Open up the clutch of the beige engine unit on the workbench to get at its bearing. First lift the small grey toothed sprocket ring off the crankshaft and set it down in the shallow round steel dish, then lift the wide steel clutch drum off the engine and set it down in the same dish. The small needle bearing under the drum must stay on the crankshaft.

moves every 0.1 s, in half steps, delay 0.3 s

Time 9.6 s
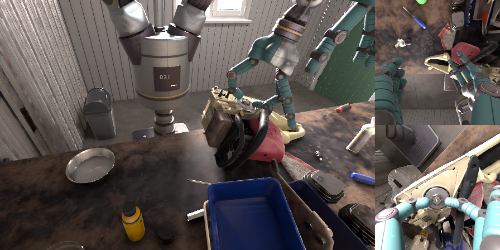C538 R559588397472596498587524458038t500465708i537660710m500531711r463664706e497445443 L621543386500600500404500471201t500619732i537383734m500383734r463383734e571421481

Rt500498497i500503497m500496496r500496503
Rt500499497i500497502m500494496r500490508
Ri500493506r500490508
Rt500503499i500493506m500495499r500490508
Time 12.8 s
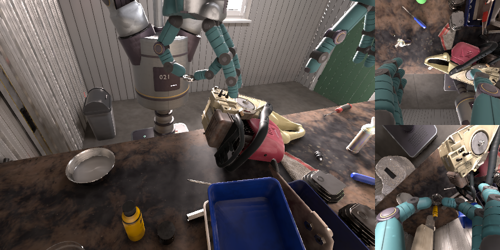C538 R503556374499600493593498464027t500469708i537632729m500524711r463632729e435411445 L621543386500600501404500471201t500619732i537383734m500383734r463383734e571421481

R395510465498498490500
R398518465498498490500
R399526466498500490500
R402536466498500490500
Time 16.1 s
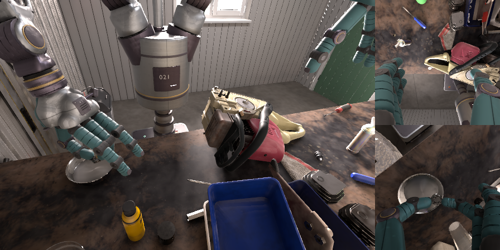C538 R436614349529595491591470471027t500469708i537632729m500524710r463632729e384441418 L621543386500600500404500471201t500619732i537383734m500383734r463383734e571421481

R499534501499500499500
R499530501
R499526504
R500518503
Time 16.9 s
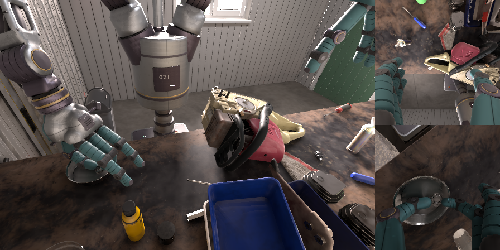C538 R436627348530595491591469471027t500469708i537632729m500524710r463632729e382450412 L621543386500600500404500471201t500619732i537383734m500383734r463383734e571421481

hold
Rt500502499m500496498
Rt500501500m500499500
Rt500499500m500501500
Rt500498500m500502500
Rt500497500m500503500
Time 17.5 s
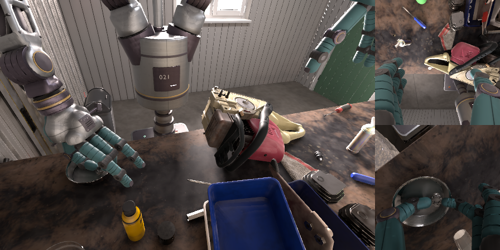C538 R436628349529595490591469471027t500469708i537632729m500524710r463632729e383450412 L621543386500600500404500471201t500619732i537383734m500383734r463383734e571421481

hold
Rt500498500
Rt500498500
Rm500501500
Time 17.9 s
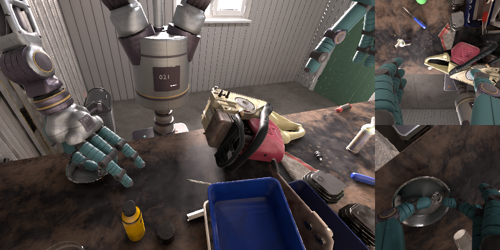C538 R436628348529595490591469471030t500467708i537632729m500526710r463632729e383450412 L621543386500600500404500471201t500619732i537383734m500383734r463383734e571421481

hold
Rm500501500
Rm500501500
hold
R499496501
R499486501
R499470501e509486506
R501452501t500502500i500515492m500502500r500515492
R504436504t500503500i500521487r500521487
R510420504i500521486r500521486
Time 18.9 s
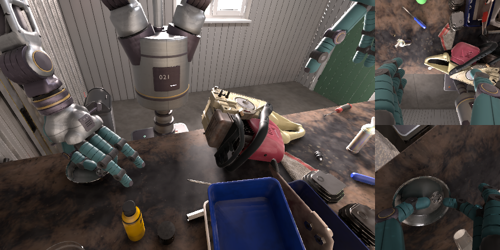C538 R435627348529595490591469471034t500465708i537632729m500527710r463632729e383450412 L621543386500600500404500471201t500619732i537383734m500383734r463383734e571421481

R516406507i500518487r500518487
R521398510503500503500t500501500i500513490r500513490
R524392512503500506500t500503500i500509493m500498500r500509493
R527390510502500507500t500501500i500503497r500502498
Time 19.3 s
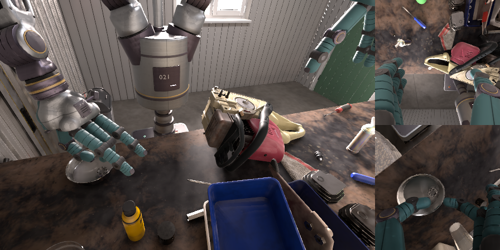C538 R436615349530595490591469471033t500467708i537650718m500529710r463650718e384441418 L621543386500600500404500471201t500619732i537383734m500383734r463383734e571421481

R528390511503500508500t500502499i500496503m500496499r500497502
R536394515503502508500t500499500i500501499m500500501r500501499
R545398516504502510500t500502499i500503497m500498499r500499501
R561408523504502510500t500501501i500508493m500500501r500504497
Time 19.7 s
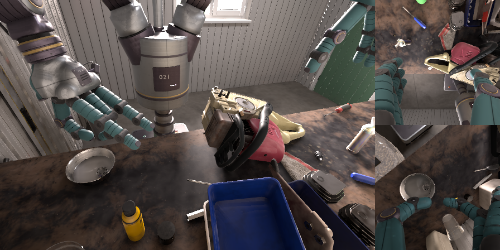C538 R440596350527596489591471471031t500469708i537664707m500528710r463663708e390426430 L621543386500600500404500471201t500619732i537383734m500383734r463383734e571421481

R574418527504502510500t500501500i500505495m500498500r500500499
R582432533503502511500t500502499i500499500m500496499r500496503
R591444536504500513500t500501500i500504496m500500501r500502498
R599456538503502514500i500504496m500501500
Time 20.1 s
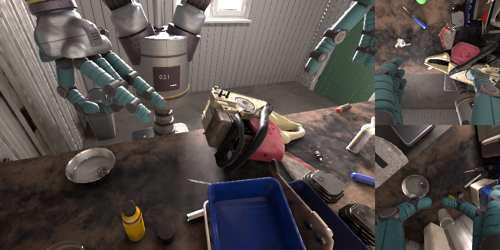C538 R450572354521597490592477469028t500470708i537659711m500526710r463663708e397415441 L621543386500600500404500471201t500619732i537383734m500383734r463383734e571421481

R602466538502502513500i500504496r500507494
R604474540503502511500i500504496m500501500r500506494
R602482541503502511500i500504496
R604488543503502511500i500505496
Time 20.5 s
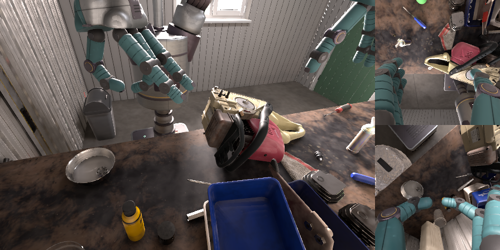C538 R468560361512599492593486466025t500471708i537658713m500525711r463659711e408409446 L621543386500600500404500471201t500619732i537383734m500383734r463383734e571421481

R604492543502500510500r500504496
R602496541502500510500r500504496
R602498541502502510500i500506494r500504496
R602498541502502510500i500506494r500504496e602522493
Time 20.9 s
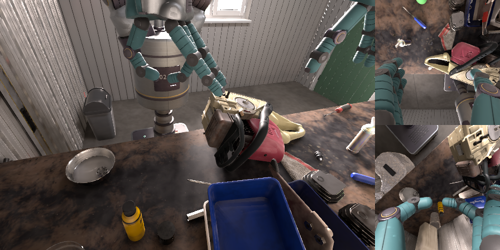C538 R490556369502600493593496464026t500471708i537654715m500526710r463659711e424409446 L621543386500600500404500471201t500619732i537383734m500383734r463383734e571421481

R602496541500502511500i500506494r500504496e603526497
R602496541500502511500i500504496r500504496e598532497
R600498541502502510500r500504496e595536497
R601498540502502507500i500504496r500508493
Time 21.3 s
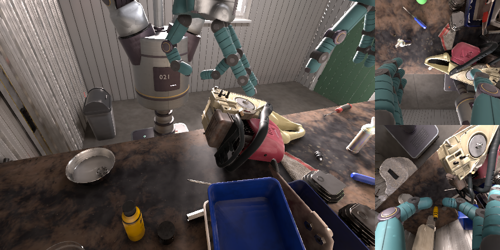C538 R512556377493600494592505462026t500471708i537657713m500526710r463657713e443412444 L621543386500600500404500470201t500619732i537383734m500383734r463383734e571421481

R601498540502500507500i500504497
R600500541500500508500
R600504541499502507500r500506494
R595520540500502506500i500506494
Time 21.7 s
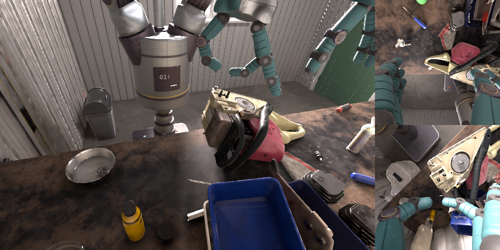C538 R534556386484599496591513460026t500471708i537655715m500526710r463656714e464419445 L621543386500600500404500470201t500619732i537383734m500383734r463383734e571421481

R584538537500500506500i500506494
R554562525500500503500i500506494r500506494
R526576514499500501500i500504496r500503497
R500570506500500500500r500505496 Lt500504499
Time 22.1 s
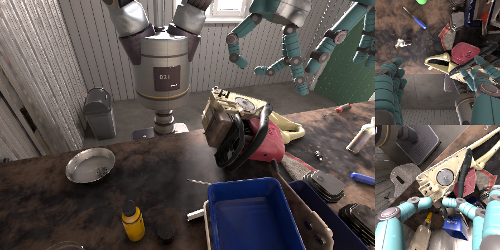C538 R556557394476597497589520459026t500471708i537658712m500526710r463660710e484430447 L621543387500600500404500471201t500619732i537383734m500383734r463383734e571421481

R487556502500498500500i500504496r500508493 Lt500504499
R484538499i500509492r500507494
R489526500r500504496
R493510502 Lt500499500
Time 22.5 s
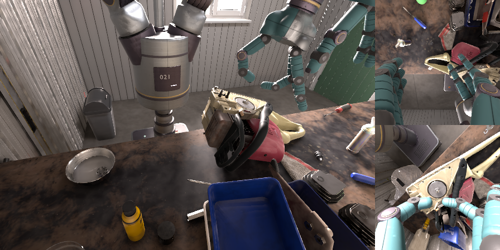C538 R564572398472596498587525458026t500471708i537655714m500526710r463658712e496441446 L621543386500600500404500471201t500618732i537383735m500383735r463383735e571421481

hold
R497496500i500506494
hold
hold
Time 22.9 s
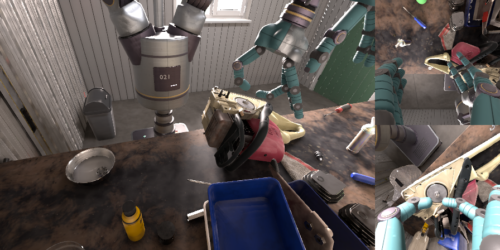C538 R562579398472596498588525458026t500471708i537660711m500526710r463664707e497443445 L621543386500600500404500471201t500620732i537383734m500383734r463383734e571421481

Ri500504496
R496496501
Ri500504496
Ri500504496
R496496501i500504496
Ri500504496
Ri500504496
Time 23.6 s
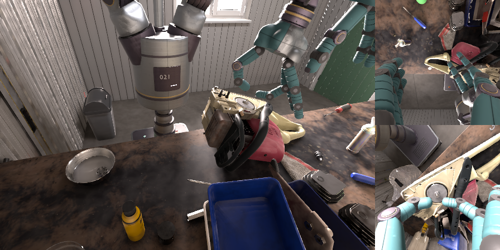C538 R562579398472596497588524459026t500471708i537658712m500526710r463664706e496442445 L621543386500600500404500471201t500619732i537383734m500383734r463383734e571421481

R496500501i500504496
R494506500i500504496
R492512500i500504496
R492518500i500504497
R492520500i500505496
R490520502
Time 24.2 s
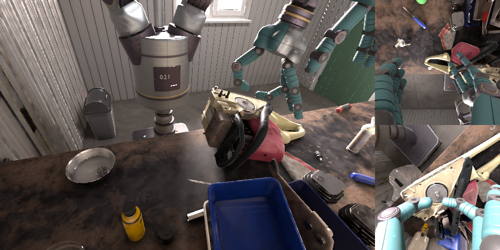C538 R561580397472596497588524459026t500471708i537655714m500526710r463664706e496443445 L621543386500600500404500471201t500619732i537383734m500383734r463383734e571421481

R490516502i500506494
R492512500i500506494
R494508500499502499500i500506494
R496504501i500504496
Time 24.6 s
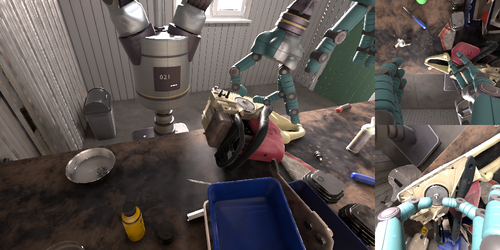C538 R560585397472596498588524459026t500471708i537657713m500526710r463664706e497444444 L621543386500600500404500471201t500619732i537383734m500383734r463383735e571421481

R496502501
Ri500504497
Ri500504497
Rt500503500i500509492m500497500
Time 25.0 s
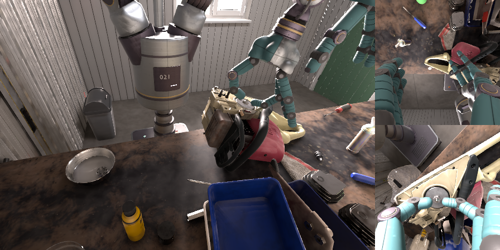C538 R559588397472596497587524458026t500471708i537656713m500526710r463664706e497445443 L621543386500600500404500471201t500619732i537383734m500383734r463383734e571421481

Rt500505500m500495500
R497496503t500505500
Rt500504500m500495500
Rt500503500i500501499m500495500
